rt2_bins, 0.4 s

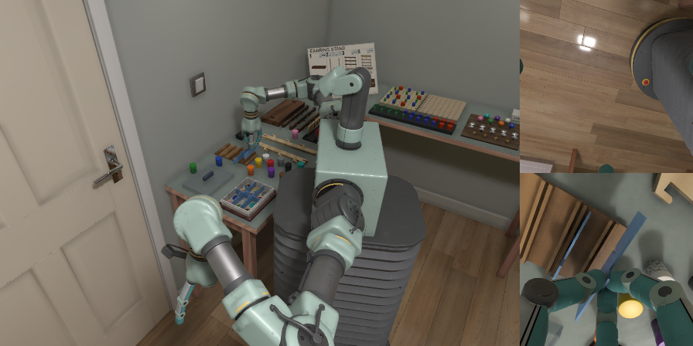R 394 -513 75, 0 0 -100, -92 38 0, 0, tips 0 -9 146, 6 4 146, -6 4 146. L 306 402 266, 0 0 -100, 35 -94 0, 142, tips 0 82 147, 71 -41 147, -71 -41 147. Base. Camera 107 863 966, 15 -79 -60, -99 -17 -2

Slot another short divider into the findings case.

0 117 175 146 125 129 209 252 128 128 128 129 127 129 127 128 129 128 128 128 128 128 128 0 128 128 128 128 128 128 128 128 128 128 128 128
